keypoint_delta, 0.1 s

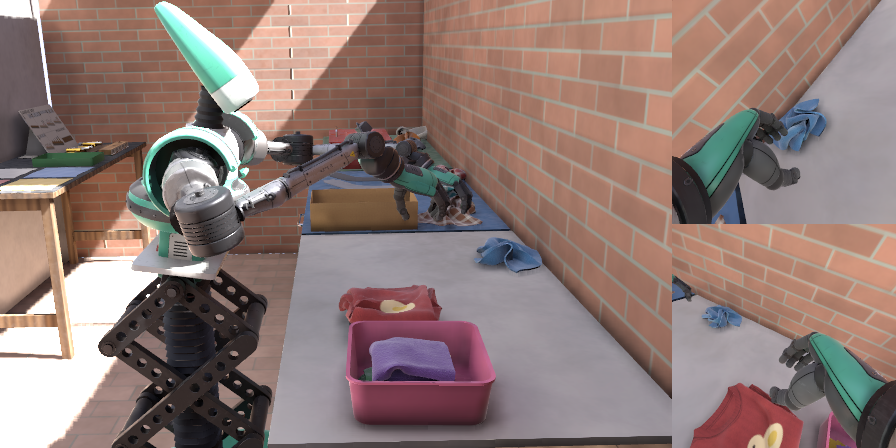R 165 344 1330, 9 91 40, 98 -15 12, 40, tips 15 19 124, 21 74 125, 4 75 125, -13 75 121, -28 77 109. L 320 472 1831, 19 98 -10, -89 21 41, 55, tips 15 -12 124, 21 -82 125, 4 -82 125, -12 -82 122, -28 -84 109. Base. Camera 600, -1 27 96, 100 2 0

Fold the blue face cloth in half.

R502500510503491518494493515t500500500i500500500m500500500r500500500l500500500 L532519491503501500514495504t500500500i500500500m500500500r500500500l500500500 B500500500
